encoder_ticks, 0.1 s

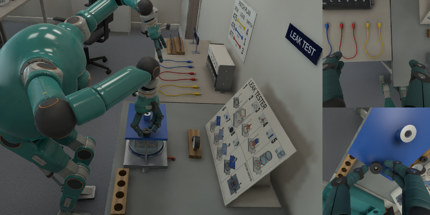R joints 103 96 -60 119 -75 94 -169, 437 -311 172, 1 0 -100, 77 64 1, 35, tips 0 -27 145, 12 25 146, -12 26 146. L joints 127 88 -78 125 -88 81 -27, 502 220 220, 39 -4 -92, -8 -100 1, 126, tips 0 84 140, 12 -83 142, -12 -82 141. Torso joints 361. Base. Camera 437 -1021 775, 5 81 -58, 100 -2 6
3225,3137,1369,3407,1197,3116,122,35,0,-27,145,12,25,146,-12,26,146,3496,3046,1166,3468,1043,2966,1737,126,0,84,140,12,-83,142,-12,-82,141,361,0,0,2048

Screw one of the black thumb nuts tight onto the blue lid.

3224,3138,1369,3407,1197,3115,123,30,0,-23,145,12,22,146,-12,22,146,3496,3046,1166,3468,1043,2966,1737,126,0,84,140,12,-83,141,-12,-82,141,361,0,0,2048
